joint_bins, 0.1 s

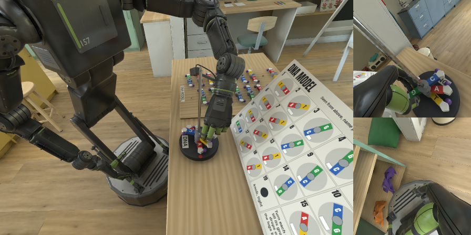R joints -34 18 -16 75 69 -20 39, 121 -144 545, 10 87 -48, 43 -47 -77, 96, tips 15 -12 123, 21 106 124, 4 106 125, -13 107 122, -28 104 102. L joints 76 24 -98 76 109 -41 -38, 502 -2 874, -8 -7 -99, -22 97 -5, 15, tips 16 -32 124, 24 -63 125, 6 -62 125, -10 -43 56, -22 -42 51. Torso joints 461. Base. Camera 620 -332 1307, -41 57 -71, 85 52 -8

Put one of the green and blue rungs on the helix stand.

128 128 128 128 128 128 128 255 128 128 128 128 128 128 128 128 128 128 128 128 128 128 128 129 128 128 128 128 127 129 49 128 130 128 128 126 128 128 125 128 128 128 128 128 128 128 128 128 128 128
